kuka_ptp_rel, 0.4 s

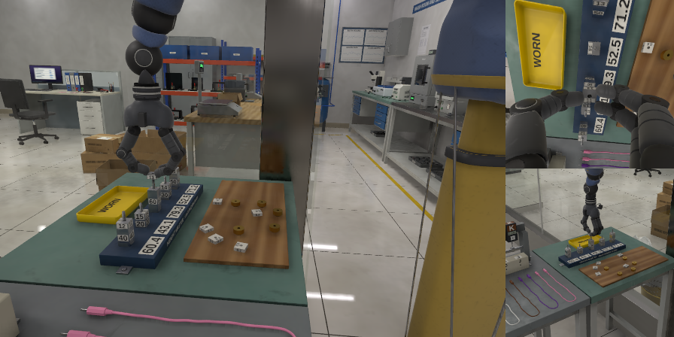R joints -25 109 -101 90 38 17 16, -108 -984 124, 0 0 -100, 14 99 0, 16, tips 0 -20 159, 15 19 161, -15 19 161. Torso joints 904. Base. Camera 629 -837 373, -94 12 -31, 12 99 3

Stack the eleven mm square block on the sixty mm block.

PTP_REL {A1 0.07, A2 -0.43, A3 0.26, A4 -0.30, A5 -0.32, A6 -0.13, A7 -0.03}
GRIP(1.5)
